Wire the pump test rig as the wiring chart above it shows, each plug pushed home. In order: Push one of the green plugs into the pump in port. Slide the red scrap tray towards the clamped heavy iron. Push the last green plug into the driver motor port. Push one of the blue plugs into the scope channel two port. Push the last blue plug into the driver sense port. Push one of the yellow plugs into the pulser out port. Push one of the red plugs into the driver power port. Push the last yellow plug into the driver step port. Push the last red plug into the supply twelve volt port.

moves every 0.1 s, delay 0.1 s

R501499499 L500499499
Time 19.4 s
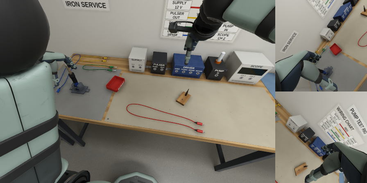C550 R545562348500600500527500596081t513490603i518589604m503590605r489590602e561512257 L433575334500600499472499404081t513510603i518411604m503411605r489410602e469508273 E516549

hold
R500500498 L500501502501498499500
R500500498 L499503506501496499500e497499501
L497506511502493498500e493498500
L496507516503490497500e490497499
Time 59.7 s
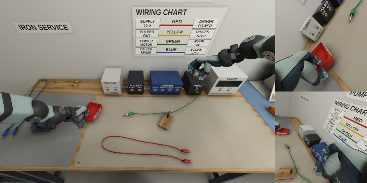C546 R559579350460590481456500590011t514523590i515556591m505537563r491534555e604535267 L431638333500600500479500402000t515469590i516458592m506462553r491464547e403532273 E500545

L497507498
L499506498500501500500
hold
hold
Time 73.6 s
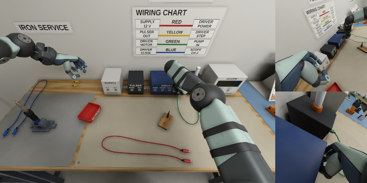C546 R560634381471590533590537479000t508532588i515550592m505539552r491536546e550567307 L442578351540590481456500410012t514478591i514444592m506463563r492466556e404525266 E500545

R500495504
R500496502
R500496501501498499500
R500495500
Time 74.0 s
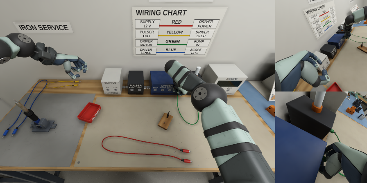C546 R560634380471589534590537479000t509532588i515550592m505539552r491536546e552565306 L442579350540590480456500410012t514478591i514444592m506463563r492466556e404525266 E500545

R500495501
Ri507473476
hold
Rt507518488i505477483
Rt503507497i502491496 L500500497500501500500
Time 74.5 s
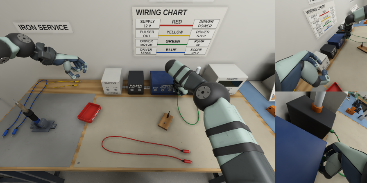C546 R560634379471590534590537479000t509532588i515550592m505538552r491536546e553564306 L442579350540590481456500410012t514478591i514444592m506463563r492466556e404525265 E500545

R500494501t500499500i500499500 L501500494500502500500
R501490499i499500500 L501500491500503500500
R503486495 L502501489500503500500
R504483490500496499500t500499500i500498498 L502501486500504500500
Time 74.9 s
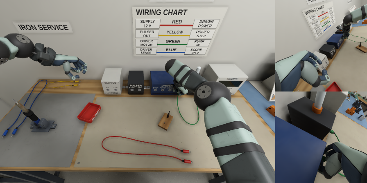C546 R560632379471589534591537480003t509531588i514554595m505538553r491536546e555561305 L442579348539590479453500412012t514478591i514444592m506463563r492466556e403525263 E500545

R503481486500492499500t500497500i500500497 L502500483500505500500
R502481485501486498500t501493501i500504497m500499503r500499503 L502501481500507500500
R502483485501482497500t503493502i500504499m500499506r500498505 L503502480500509500500
R502484487501481497500t504495502m500499506r500498506 L504503481500510500500
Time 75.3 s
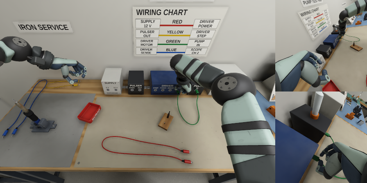C546 R561625375468590531593535493008t510526589i514556591m505537554r491536548e566550301 L443580341537590476446500416012t514478591i514444592m506463563r492466556e402524260 E500545

R501484489502481497500m500500505r500499505 L504503481500510499500
R500484489502481497500t502499501m500500504r500499504 L503503482499510499500
R500484489502481497500 L503503482499510500500
R500484490502481497500t501499500 L503503483500510500500
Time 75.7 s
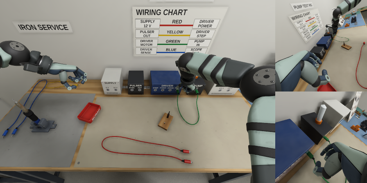C546 R561618370465591524593530521011t513523590i515557592m505537561r491534554e575542295 L444581333534589470434500425012t514478591i514444592m506463563r492466556e400525258 E500545

R500484490502481498500m500500501 L503503484500511500500
R500484490502481498500 L502503484499511500500
R500484491503481498500 L502503485499510500500
R500484491503481498500 L503503485500510500500
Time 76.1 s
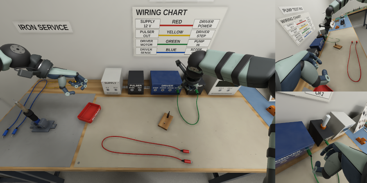C546 R561612366463591517585526546012t514522590i515557592m505537562r491533555e583537288 L444583327529589465424500435012t514478591i514444592m506463563r492466556e400525258 E500545

R500484491503481499500 L503503485500511500500
R500484491503481499500 L503503486499511500500
R500484492503481499500 L502504486499510500500
R499485492503481499500 L502504487499510499500
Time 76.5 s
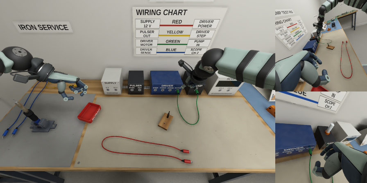C546 R560605363461592511569521569012t514522590i515557592m505537562r491533555e590534281 L445584321524588460415499448012t514478591i514444592m506463563r492466556e400525258 E500545

R499485492504481499500 L502503487500510499500
R499484492504481500500 L502503487500510500500
R499484492504481500500 L502504486499511500500
R499485492503481500500 L503504486499511500500
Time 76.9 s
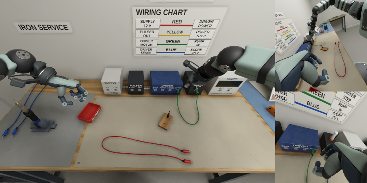C546 R560598359460592505547516587012t514522590i515557592m505537562r491533555e597533274 L445586316518588457408500461012t514478591i514444592m506463563r492466556e401525259 E500545

R499485493503481500500 L503505487499510500500
R499484493503481501500 L502505487500510500500
R500485493504481501500 L502505486500510500500
R499485493504481501500 L502504486499510500500
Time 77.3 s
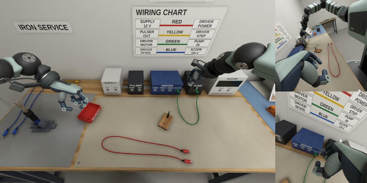C546 R559592356460591498521512597012t514522590i515557592m505537562r491533555e602534269 L446588310512588453403500476012t514478591i514444592m506463563r492466556e402524260 E500545

R499485493503481502500 L502504486499511500500
R499485493503481502500 L502506486500511500500
R499486493503481502500 L502507486500510500500
R499486493503481502500 L502506486499509500500
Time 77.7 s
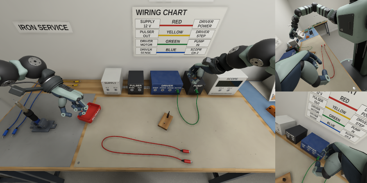C546 R559586354459591491493506600012t514522590i515557592m505537562r491533555e605535266 L447591305504587451400500491012t514478591i514444592m506463563r492466556e405522261 E500545

R498486494503481502500 L502506486499509500500
R498487494503482502500 L501506486500507500500
R499489494502483502500 L501506487500505500500
R499490495502487502500 L501506488e501498499
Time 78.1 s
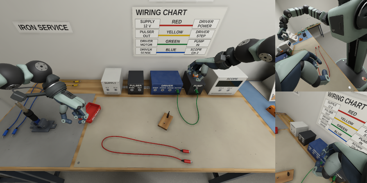C546 R558581351460590484467502594012t514522590i515557592m505537562r491533555e605536267 L447593299499587451400500502012t514478591i514444592m506463563r492466556e408520262 E500545

R499491496501491502500 L501505490e500499498
L500503494e500500499
R499498498 Le501500501
R499499499500500500500
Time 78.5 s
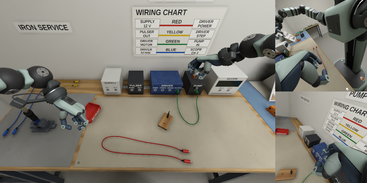C546 R558578350460590481456500590012t514522590i515557592m505537562r491533555e605535267 L447595297498587451400500504012t514478591i514444592m506463563r492466556e408520261 E500545

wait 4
L499500499
hold
hold
hold
B500502500
B500509500
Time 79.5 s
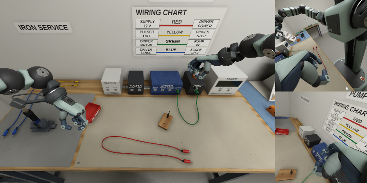C546 R558578350460590481456500590012t514522590i515557592m505537562r491533555e604535267 L447595297498587450400500503012t514478591i514444592m506463563r492466556e407520261 E500545

B500519500
L497500498500500500500 B500529500
B501538500
L496500499 B501547500
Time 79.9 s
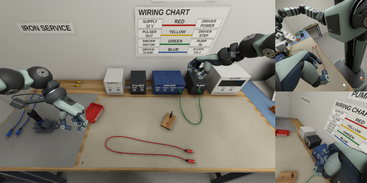C546 R557578350460590481456500590012t514522590i515557592m505537562r491533555e601535268 L446595296498587450400499503012t514478591i514444592m506463563r492466556e404520261 E500545

B501554500
B500560500
B500564500
B501568500
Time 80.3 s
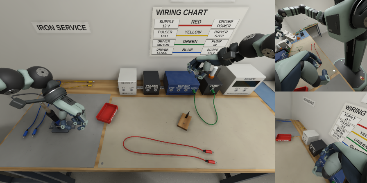C546 R558578350460590481456500590012t514522590i515557592m505537562r491533555e600535267 L447595296498587450400500503012t514478591i514444592m506463563r492466556e404520261 E500545

R499499498 B501569501
B501569501
B501568500
B501566500
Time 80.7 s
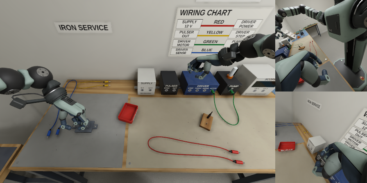C546 R558578350460590481456500590012t514522590i515557592m505537562r491533555e601535267 L447595297498587450400500503012t514478591i514444592m506463563r492466556e404520261 E500545

B500561500
B500555500
B501548500
B501540500
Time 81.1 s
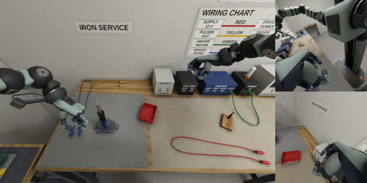C546 R558578350460590481456500590012t514522590i515557592m505537562r491533555e603535267 L447595297498587450400500503012t514478591i514444592m506463563r492466556e406520261 E500545

B500532500
B500522500
B500512500
hold
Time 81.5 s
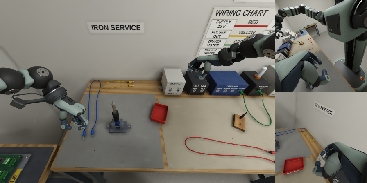C546 R558578350460590481456500590012t514522590i515557592m505537562r491533555e606536267 L448595297498587450400500503012t514478591i514444592m506463563r492466556e409520261 E500545

hold
hold
hold
hold
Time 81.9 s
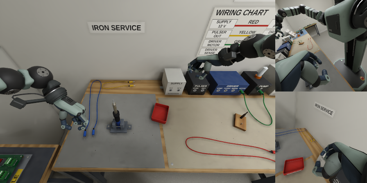C546 R558578350460590481456500590012t514522590i515557592m505537562r491533555e604536267 L447595297498587450400499503012t514478591i514444592m506463563r492466556e407520261 E500545

L497505509500499500500
L497511520500497500500
L496519529500495500500
L495527533500494500500
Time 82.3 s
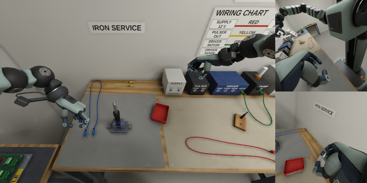C546 R558578350460590481456500590012t514522590i515557592m505537562r491533555e604536268 L446598302499587450400500501012t514478591i514444592m506463563r492466556e408524268 E500545

L495533533500493500500
L495537530501492499500
L495539526501493499500
L496541524501494500500
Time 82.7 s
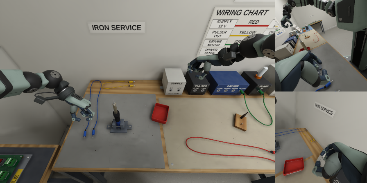C546 R558578350460590481456500590012t514522590i515557592m505537562r491533555e605535267 L445613316505587450400500490012t514478591i514444592m506463563r492466556e407535280 E500545

L497541521500494500500
L498539517500496500500
L498532512
L498524508501499500500
